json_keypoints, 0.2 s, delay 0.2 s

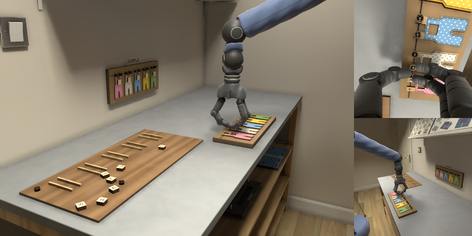R 731 -537 34, -1 0 -100, -99 -13 1, 4, tips 0 -15 159, 15 14 160, -15 9 159. Base. Camera 283 590 418, 50 -82 -28, -85 -52 1
{"arm": {"points": [731.8, -536.3, 153.9, 742.6, -535.1, 33.8, 718.9, -538.2, 34.0], "thumb": [0.0, -15.2, 158.7], "index": [15.2, 13.8, 160.4], "middle": [-15.2, 8.6, 159.0]}, "base": [0.0, 0.0, 0.000]}

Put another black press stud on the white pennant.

{"arm": {"points": [731.8, -536.6, 150.7, 740.9, -535.5, 30.6, 721.0, -538.2, 30.8], "thumb": [0.0, -12.0, 157.2], "index": [15.2, 9.9, 158.7]}}
